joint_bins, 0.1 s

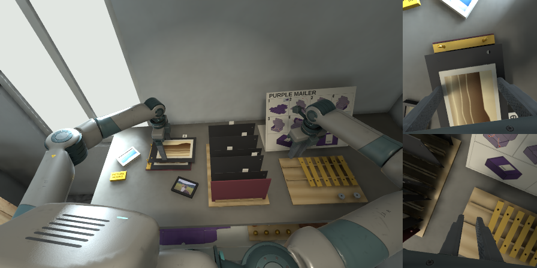R joints 92 80 -96 102 90 -81 13, 523 -555 148, 8 4 -100, 16 -99 -3, 26. L joints 87 8 -99 64 91 -80 -42, 712 2 81, 0 0 -100, 99 -16 0, 114. Torso joints 732. Base. Camera 19 -142 907, 67 -3 -74, -12 -99 -6

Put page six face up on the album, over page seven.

125 128 122 118 128 134 129 51 128 128 128 128 128 128 128 201 128 128 128 128
